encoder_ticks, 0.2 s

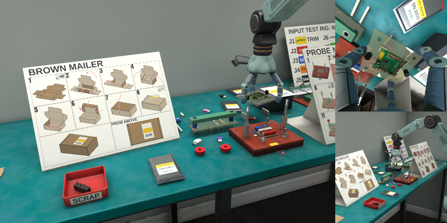R joints 6 23 88 1 58 71, 516 -57 95, 1 0 -100, 21 -98 0, 116, tips 0 -66 148, 57 32 147, -58 32 147. Torso joints 163. Base. Camera -232 486 424, 89 -24 -39, -28 -96 -5
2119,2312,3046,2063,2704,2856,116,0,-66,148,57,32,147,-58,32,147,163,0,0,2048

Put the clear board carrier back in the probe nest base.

2102,2239,3124,2061,2703,2612,101,0,-57,148,40,26,148,-41,25,148,164,0,0,2048
